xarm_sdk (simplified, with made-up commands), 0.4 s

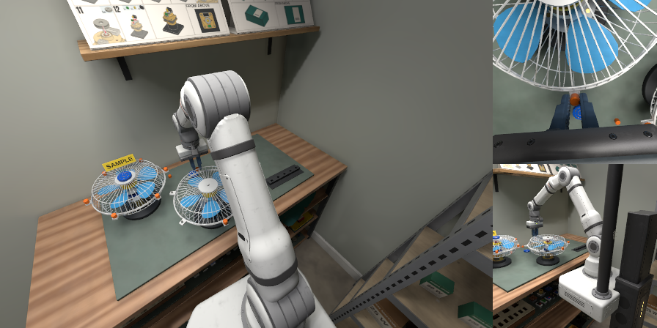R 617 23 156, 1 -1 -100, -2 100 -1, 14. Base. Camera -3 111 707, 66 -35 -67, -47 -88 0
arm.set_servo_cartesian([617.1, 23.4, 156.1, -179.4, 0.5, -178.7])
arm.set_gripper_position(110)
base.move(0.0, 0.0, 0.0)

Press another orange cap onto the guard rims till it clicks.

arm.set_servo_cartesian([617.4, 24.1, 142.7, -179.7, 0.4, -178.2])
arm.set_gripper_position(0)
base.move(0.2, 0.0, 0.0)
